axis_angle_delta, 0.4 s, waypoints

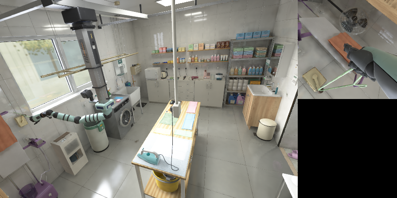R 768 436 1335, 99 -10 -6, 8 96 -28, 0, tips 60 97 79, 22 52 75, 5 53 75, -12 51 76, -29 49 68. Base. Camera -1203 1159 2083, 41 -82 -41, -91 -39 -11

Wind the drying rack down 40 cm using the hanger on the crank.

position: 1.2 -2.0 0.3; rotation: -0.84 0.45 -0.31 2.5; index: 0.0 0.0 0.0; middle: 0.0 0.0 0.1; ring: 0.0 -0.1 -0.1; little: 0.0 0.0 0.1
base: 0.0 0.0 0.0
